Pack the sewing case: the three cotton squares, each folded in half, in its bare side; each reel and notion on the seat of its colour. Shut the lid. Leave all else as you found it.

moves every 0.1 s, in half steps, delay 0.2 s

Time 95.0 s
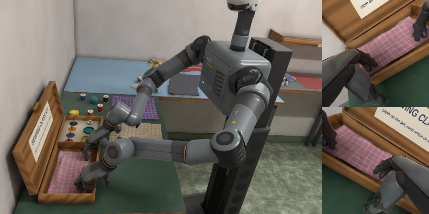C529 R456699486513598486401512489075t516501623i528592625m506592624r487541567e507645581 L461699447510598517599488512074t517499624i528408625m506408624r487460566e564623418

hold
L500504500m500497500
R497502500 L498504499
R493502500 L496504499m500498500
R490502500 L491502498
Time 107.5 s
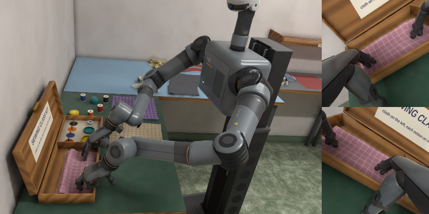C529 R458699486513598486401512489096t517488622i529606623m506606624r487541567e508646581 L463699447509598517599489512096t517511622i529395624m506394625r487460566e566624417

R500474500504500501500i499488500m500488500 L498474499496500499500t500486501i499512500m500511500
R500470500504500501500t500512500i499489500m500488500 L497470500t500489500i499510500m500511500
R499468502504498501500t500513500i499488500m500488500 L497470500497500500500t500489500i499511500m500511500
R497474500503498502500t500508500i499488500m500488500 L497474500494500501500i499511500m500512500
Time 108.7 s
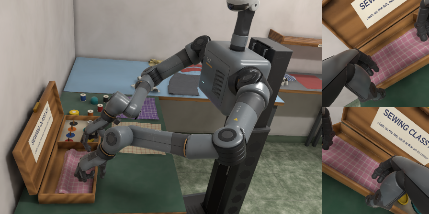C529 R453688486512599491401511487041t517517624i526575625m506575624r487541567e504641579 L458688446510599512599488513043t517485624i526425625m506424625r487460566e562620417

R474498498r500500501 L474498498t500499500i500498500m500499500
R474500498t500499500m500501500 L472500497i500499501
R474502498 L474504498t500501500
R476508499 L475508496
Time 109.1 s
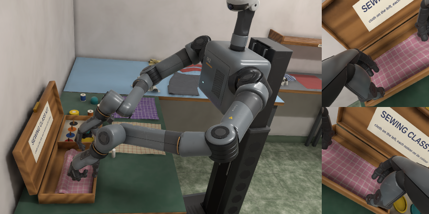C529 R447687486512599491401511487040t517518623i526575625m506575624r487540566e503639577 L452687445510599512599488512038t517480623i526426624m506426624r487460566e557620420

R477512500e494492488 L477510498
R480514500e494492488 L481514498
R486514499 L487516498
R494520501500500500500 L493520500
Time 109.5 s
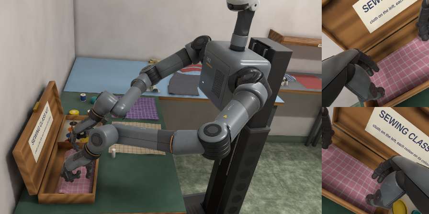C529 R441689485512599491401511487040t517518623i526575625m506575624r487540567e502638574 L446689445510599512599488512040t517481623i526425625m506425624r487460566e553622424

R499526502 L498524499
R500532503 L500530500
R499532502 L500532500e494508508
R499528502 L500528500
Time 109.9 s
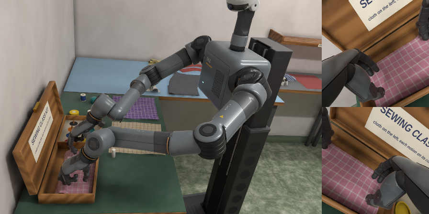C529 R440694485512599491401511487040t517518623i526575625m506575624r487540567e503639573 L445694445510599512599488512040t517481623i526425625m506425624r487460566e551624426

R499520502 L497520500
R496510502 L497512500
R494504501 L496504499
R490500500 L491500498
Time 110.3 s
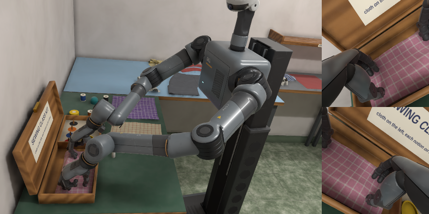C529 R440700486512599491401511487040t517518623i526575625m506575624r487540567e504640572 L445700445510599512599488512040t517481623i526425625m506425624r487460566e550625428

R486500499 L486500499
R481500498 L481500498
R480500497 L480500497
R480500497 L477500498
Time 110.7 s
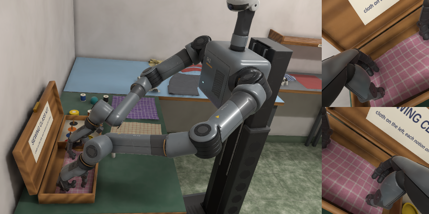C529 R437700486512599491401511487040t517518623i526575625m506575624r487540567e504639570 L442700444510599512599488513040t517481623i526425625m506425624r487460566e548626430

R478500499 L478500496
R478500499 L478500496
R480500497 L478500499
R482500497 L481500498
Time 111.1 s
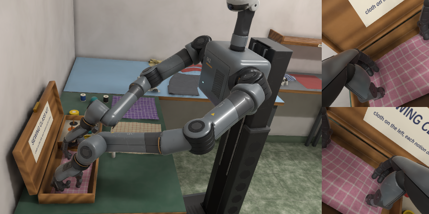C529 R432700485512599491401511487040t517518623i526575625m506575624r487540567e504637566 L438700444510599513599488512039t517481623i526425625m506425624r487460566e543626435

R485500496 L484500498
R490500497 L488500499
R493500500 L493500500
R496500499
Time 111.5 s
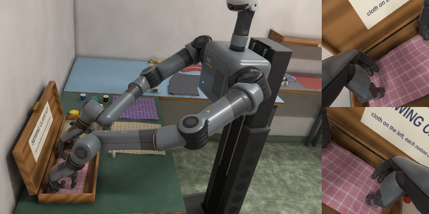C529 R429700484512599491401511487040t517518623i526575625m506575624r487540567e504635562 L434700443510599513599488512039t517481623i526425625m506426624r487460566e539625440

hold
L501500498
hold
hold
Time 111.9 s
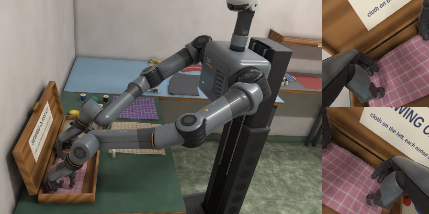C529 R428700484512599491401511487040t517518623i526575625m506575624r487540567e504635561 L433700443510599512599488512039t517481623i526425625m506425624r487460566e539625440

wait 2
R502502501 L500502500m500499501
hold
R504502501 L504504501
R509502502 L510504500
R512502501 L514504501m500498500
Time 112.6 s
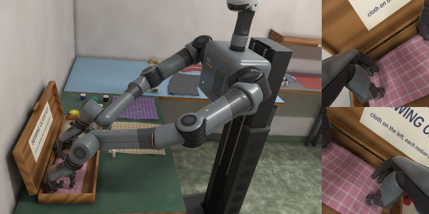C529 R428700484512599491401511487040t517518623i526575625m506575624r487540567e504635562 L433700443510599512599489512039t517481623i526425625m506425625r487460566e539625440

R513502500m500500501 L513504502
R512502501 L513504502m500499500
R510502503 L513504502
R512502501 L513502502
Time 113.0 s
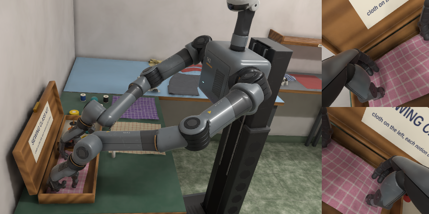C529 R431700485512599491401511487040t517519623i526575625m506575625r487540567e504636564 L436700443510599512599489513040t517481623i526425625m506424624r487460566e542626437

R512502501 L513504502m500501501
R512502501 L512504501
R512502501 L512502501
R512502501 L513504502
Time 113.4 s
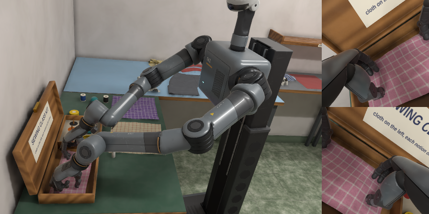C529 R433700485512599491401511487040t517519623i526575625m506575625r487540567e504638567 L438700444510599512599489513040t517481623i526425625m506425625r487460566e544626434

R510502500 L512504504
R506502499 L507504500
L503504500
hold
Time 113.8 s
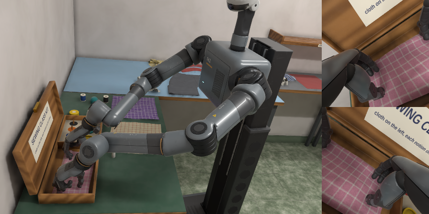C529 R435700485512599491401511488040t517519623i526575625m506575625r487540567e504639568 L440700444510599512599489513040t517481623i526425625m506425625r487460566e546626432

hold
R503500500 L503500502m500500499
R506496499 L506498502
R508492499 L508492503500502500500
R510486500502502501500 L509484504
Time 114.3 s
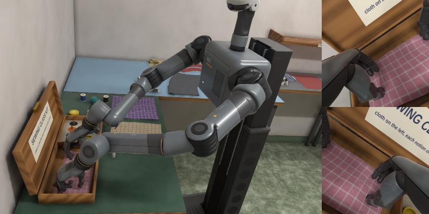C529 R436700485512599491401511487040t517519623i526575625m506575625r487540567e504639569 L441700444510599512599488513040t517481623i526425625m506425624r487460566e547626431

R510482500 L509482504
R508482499500500500500 L506484505m500500501
R502484497 L500484503
R495484496 L495482504
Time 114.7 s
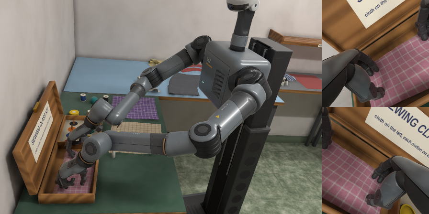C529 R438697485512599491401510488040t517519623i526575625m506575625r487540567e504639570 L443697445510599512599489512040t517481623i526425625m506425624r487460566e549625429

R492484494 L493484502
R494486495 L493488500
L494492501
hold
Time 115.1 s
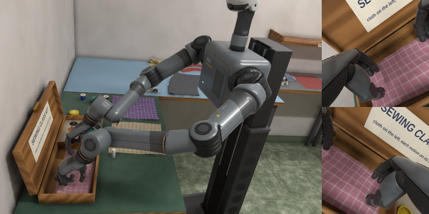C529 R437693484512599491401511488040t517519623i526575625m506575625r487540567e503638569 L441694445510599512599489512040t517481623i526425625m506425625r487460566e548624429

hold
R500500500
hold
R496504499 L496506499
R490508500 L491512498
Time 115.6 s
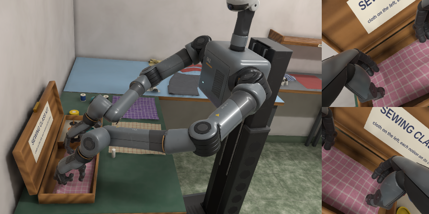C529 R436693484512599491401511488040t517519623i526575625m506575625r487540567e503638569 L441693445510599512599489512040t517481623i526425625m506425625r487460566e548624429

R488510499 L487512498
R488510499 L488510499
R488510499 L488508499499500502500
R488510499 L488508499
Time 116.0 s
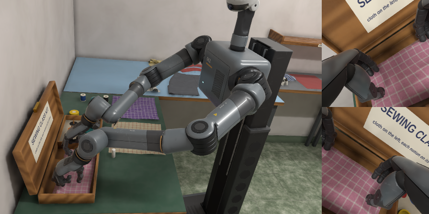C529 R434695484512599491401511488040t517519623i526575625m506575625r487540567e503637567 L439696445510599512599488512040t517481623i526425625m506425625r487460566e546625432

R488508499 L488508499
R488508499 L488508499
R488508499 L488508499
R488508499 L488508499
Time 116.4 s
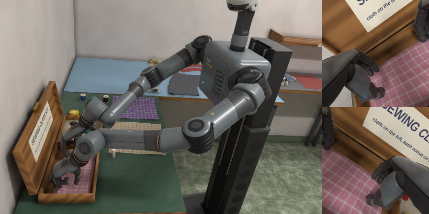C529 R431697483512599491401511488040t517519623i526575625m506575625r487540567e504636564 L436698445509599512599489512040t517481623i526425625m506425625r487460566e543625435

R488508499 L488510499
R488508499 L490510497m500499500
hold
R497502500 L497500500
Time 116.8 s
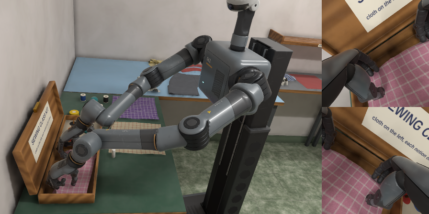C529 R429699483512599491401511488040t517519623i526575625m506575625r487540567e504635561 L434700444510599512599489512039t517481623i526425625m506425625r487460566e540626439

hold
hold
hold
R500492500 L500492500
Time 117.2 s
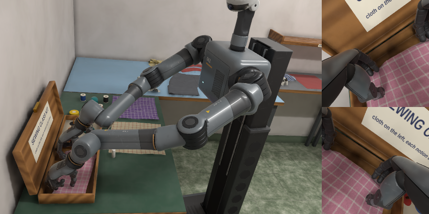C529 R429699483512599491401511488040t517519623i526575625m506575625r487540567e504635560 L433700444509599512599489512040t517481623i526425625m506425625r487460566e540626439

R500484500 L500484500
R500474500 L500474500
R500468500t500499500i500501500m500501499 L500468500t500501501i500499500m500499500
R502466507500500503500 L503466502499498502500
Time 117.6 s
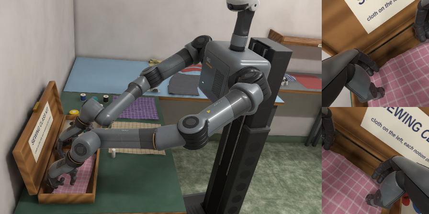C529 R428696483512599491401511488040t517519623i526575625m506575625r487540567e504634562 L433697444509599512599489512040t517481623i526425625m506425625r487460566e541625438

R506466512m500501500 L508464503499500504500t500501500
R511466516499500504500e488500539 L512464504499500504500e520482467
R514462515499500504500t500497500i500503500m500503500 L514462505499500504500t500502500i500498500m500499500
R519464512499500504500t500496500i500504500m500504500 L516464505500500503500t500504500i500496500m500496500
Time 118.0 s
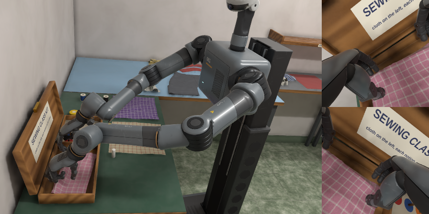C529 R430689485509599491401508488042t517518623i526576625m506576625r487540567e502634568 L434689445507599511599492512042t517482624i526424625m506424625r487460566e544622432

R521468508498500503500t500496500 L523468502502500504500
R525470506 L527470500
R530470507499500502500 L532472497503500502500
R531474508498500503500 L534474498
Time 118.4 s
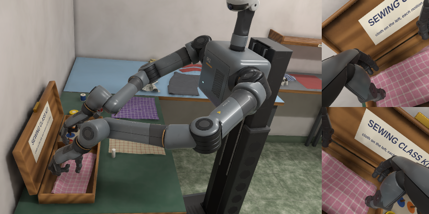C529 R434682487507599490401505488049t517514623i527580625m506580625r487540567e501635575 L439682446504599511599495512049t517486624i526421625m506420625r487460566e550619425

R533478510t500498500i500502500m500502500 L534476498500500503500t500502500i500498500m500499500
R537482510499500502500t500495500i500505500m500505500 L538482499502500504500t500506500i501495500m500495500
R543484510499500502500 L544486501t500505500
R547486510499500502500e506510529 L549486502502500501500
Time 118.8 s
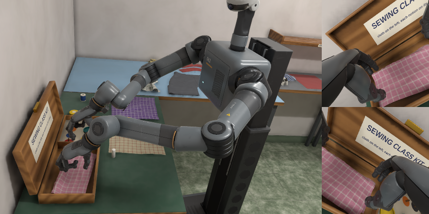C529 R441677489504599488401503488053t517512623i527582625m506582625r487540567e502638581 L447677445501599512599497512053t516488624i527419625m506418625r487460566e558618419

R551488508498500503500e506510529 L550486503502500504500
R550490510 L550490503i500499500
R546490509 L546492502
R532494507500500500500 L534494501502500501500
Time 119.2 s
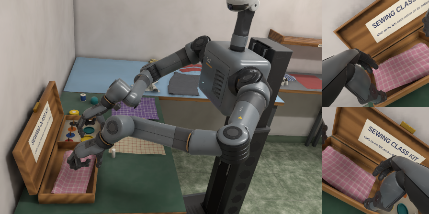C529 R452674491502599487401501488059t517509623i527584625m506585625r487540567e503640587 L457674446499599513599499513059t516491624i527416625m506415625r487460566e568616413

R520496503 L523498502
R512500501500500500500 L512498501
hold
hold
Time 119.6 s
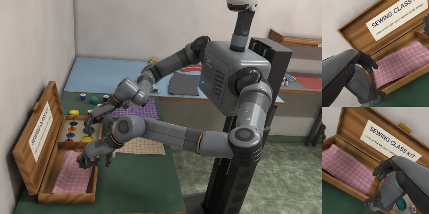C529 R457673492502599486401500488059t517509623i527584625m506585625r487540567e504642589 L463673446498599514599500513060t516491624i527415625m506415625r487460566e573615411

hold
R502500507 L502502507
R508500516 L508502516500502500500
R514502531 L514502531e504496498
R522502544 L520502543
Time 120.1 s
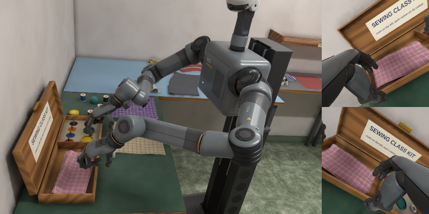C529 R458673493502599487401500488059t517509623i527584625m506585625r487540567e505642591 L463673447498599514599500512060t516491624i527415625m506415625r487460566e573615411

R528504553 L525504554500502500500
R531504558500502500500 L530506560
R533506562 L532506564
R534506565e527498568 L532506567500502500500
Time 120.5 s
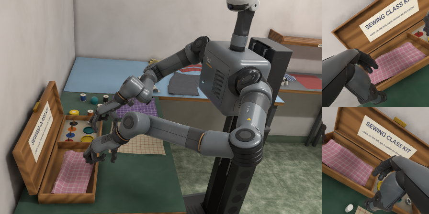C529 R462674503502599486401500488059t517509623i527584625m506585625r487540567e509644602 L468674456498599514599500511060t516491624i527415625m506415625r487460566e574616411

R534506565 L531506566
R532508564 L530508563501502498500
R532510561500502500500 L529510562
R530510560 L527510560500502500500
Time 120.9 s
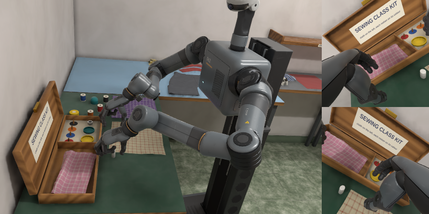C529 R470675517501599486401500489059t517509623i527584625m506585625r487540567e516644616 L475675470499599514599500510060t516491624i527415625m506415625r487460566e573621413

R530512563 L529512564
R532514567501502498500 L530514567500502500500
R532516567e545472564 L531516568e481526518
R532516567e545462564 L530518567500502500500
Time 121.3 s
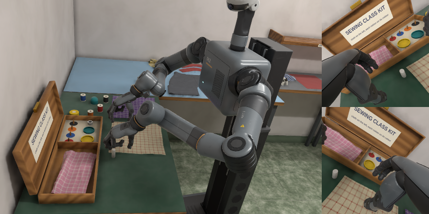C529 R476677531501599486400500490059t517509623i527584625m506585625r487540567e525642630 L481678484499599514600500509060t516491624i527415625m506415625r487460566e571627416

R530518563 L528518563
R528518559502502501500 L527518558500502500500
R527520550 L524520551
R523520542 L522520544
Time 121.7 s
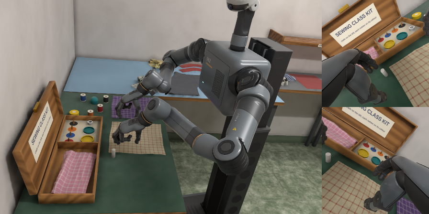C529 R483681545501599486400500491059t517509623i527584625m506585625r487540567e536634643 L487681498499599514600500508060t516491624i527415625m506415625r487460566e567633421

R519522534 L519522534
R517524530 L518524529
R517526528 L518526526
R516530525 L518528526
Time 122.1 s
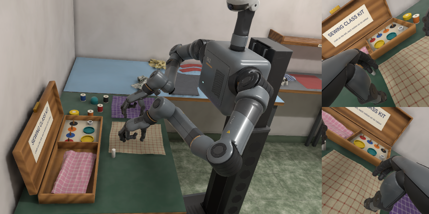C529 R488686554501599486400500492059t517509623i527584625m506585625r487540567e543628649 L492686507499599514600500508060t516491624i527415625m506415625r487460566e566639425

R515530524 L516530525
R514530521 L513530522e496512512
R513528520 L511528518e497510510
R511524516 L509522514
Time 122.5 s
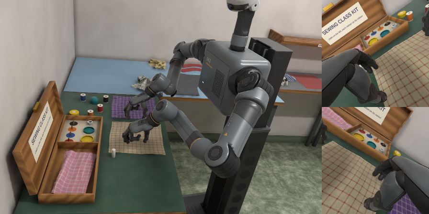C529 R491692559501599486400500492059t517509623i527584625m506585625r487540567e548626651 L495692512499599514600500508060t516491624i527415625m506415625r487460566e565643429

R507516510 L507516510
R505510506 L505510506
R500504503 L503506502
hold
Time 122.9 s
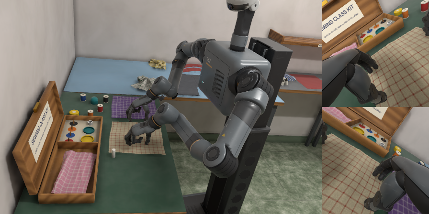C529 R493696562501599486400500492059t517509623i527584625m506585625r487540567e550625652 L497696515499599514600500508060t516491624i527415625m506415625r487460566e566645430

R500500500
hold
hold
R500506500 L498504499
R500512500 L498510499
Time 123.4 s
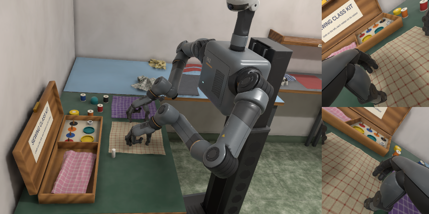C529 R493697562501599486400500492059t517509623i527584625m506585625r487540567e550625652 L497697515499599514600500508060t516491624i527415625m506415625r487460566e566645430

R500516500 L500516500
R500518500 L500518500
R500518500 L498516499
R500514500 L498512499
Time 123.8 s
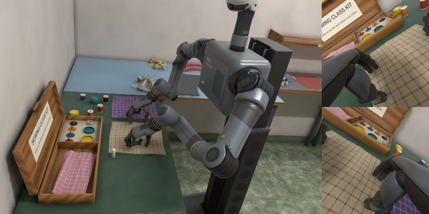C529 R493700563501599486400500492059t517509623i527584625m506585625r487540567e551627652 L497700515499599514600500508060t516491624i527415625m506415625r487460566e566646431

L500508500
hold
R500500500498500499500
hold
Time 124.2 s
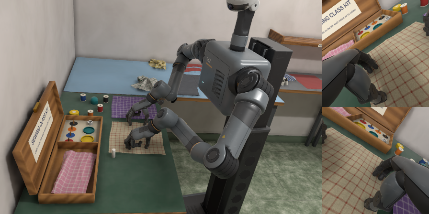C529 R493702563501599486400500492059t517509623i527584625m506585625r487540567e552628651 L497702515499599514600500508060t516491624i527415625m506415625r487460566e567647431

R500500500
hold
L500500500
R500502500 L500504500
R500504500
R500504500 L500504500
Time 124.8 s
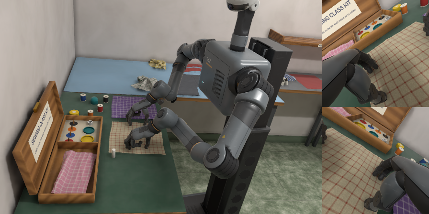C529 R493702562501599486400500492059t517509623i527584625m506585625r487540567e552628651 L497702515499599514600500508060t516491624i527415625m506415625r487460566e567647431

R500504500 L500504500
R501504498 L500506500
R501504498 L500508500501502498500
R500506500
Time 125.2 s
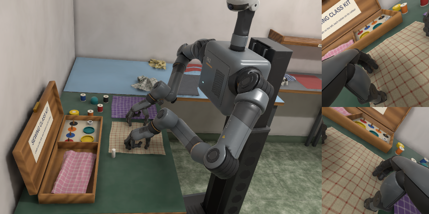C529 R493703562501599486400500492059t517509623i527584625m506585624r487540567e552629651 L497703515498599514600501508059t516491624i527415625m506415625r487460566e567647432

hold
R500504500 L502504501
hold
Rt500501500i500498500m500498500 L500506500t500498500i500502500m500501500
R502504501 L503506500t501495500m500502500
R504504501t500503500i500497500m500497500 L504506501t501489500i500505500m500505500r500500498
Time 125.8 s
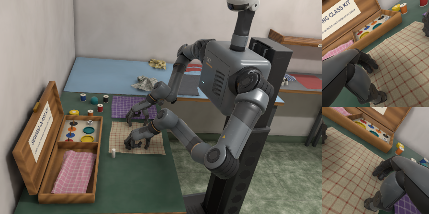C529 R493703562501599486400499492059t517509623i527584625m506585624r487540567e552629651 L497703515499599514600500507059t516491624i527415625m506415624r487460566e567647431

Rt500504500i500499500m500499500 L507504500t501484498i499507499m500509499r500500497
R507504500t500509500i500497500m500496500r500500498 L509504502t501485498i499508499m500510499r500500497
R509504502t501515499i500494500m500492500r500500497 L507504500t501487498i499509499m500512499r500500497
R509504502t501514499i499493500m500491500r500500497 L507504500t499507501i500500501m500500501r500500503
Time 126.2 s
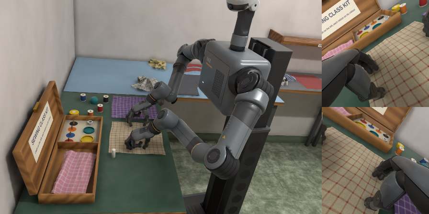C529 R494703562500599486400499492053t517514623i527582625m506585624r487540566e552629651 L497703515499599514600500507037t518476622i526423624m506421623r487460564e568647431

Rt501515497i499491499m500488499r500500497 Li500498501m500499502
R507504500i499492499m500489499r500500497 L507504500t499509502i500499501m500499502
R507504500t500508499i499493499m500490499r500500497 L507506500i500501500
R506502502501500498500t499490503i500501501m500500501r500500505 Lt500498500i500503500m500502501
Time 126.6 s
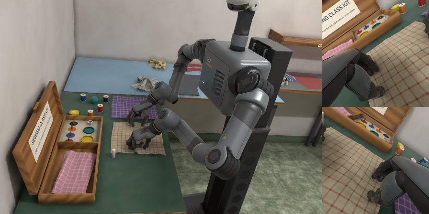C529 R495703562501599486400499492026t518531621i526572624m506576624r487541562e553629651 L498703515499599514600500507041t517481624i526424625m506424624r487460566e568648431

R506504502t499488503m500499501 L507506500t500495499m500502500
R506504502t499491502i500502501m500499501r500500505 L509506502t500491498i500505499m500504499r500500498
R506504502m500497501 L509506502t501486497i499507498m500508498r500500497
R506504502t500502500i500497500m500498501 L507506500t501488498r500500497
